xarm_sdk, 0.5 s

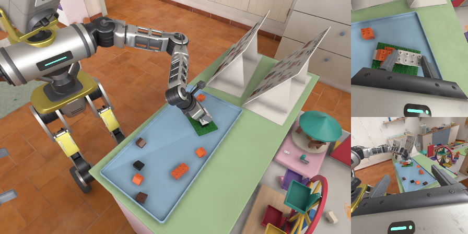R 456 -239 343, 10 98 -17, 99 -10 3, 110. L 478 391 85, 18 61 -77, 96 -29 0, 62. Base. Camera 856 -93 774, -49 42 -76, 65 76 0
right.set_servo_cartesian([456.0, -238.6, 342.5, 170.2, -80.3, 93.8])
right.set_gripper_position(850)
left.set_servo_cartesian([478.0, 390.6, 84.7, 179.9, -39.9, 73.5])
left.set_gripper_position(480)
base.move(0.0, 0.0, 0.0)

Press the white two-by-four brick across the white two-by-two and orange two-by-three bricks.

left.set_servo_cartesian([477.3, 390.6, 73.9, 179.9, -39.9, 74.0])
left.set_gripper_position(406)
